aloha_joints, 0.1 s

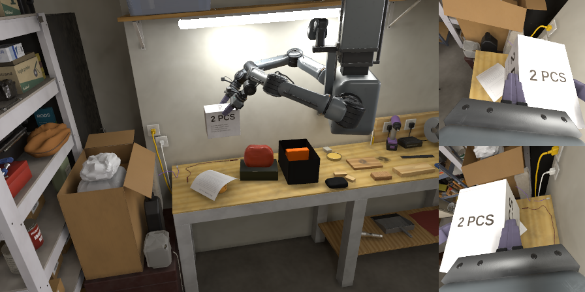R joints 118 46 -124 83 -32 18 -66, 704 -256 507, 55 43 -71, 47 -87 -16, 0. L joints 109 -11 -103 63 -74 -20 -1, 650 -102 508, 70 4 -71, 21 -97 15, 0. Torso joints 692. Base. Camera 268 1566 1124, 22 -87 -43, -97 -22 -6
[1.899, -0.195, -1.795, 1.094, -1.289, -0.342, -0.021, 0.00, 2.057, 0.805, -2.170, 1.447, -0.555, 0.306, -1.147, 0.00, 0.692, 0.000, 0.000, 0.000]

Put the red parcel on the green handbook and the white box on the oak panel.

[1.901, -0.191, -1.789, 1.103, -1.249, -0.356, -0.025, 0.00, 2.052, 0.802, -2.156, 1.450, -0.534, 0.334, -1.151, 0.00, 0.692, -0.047, -0.017, 0.000]
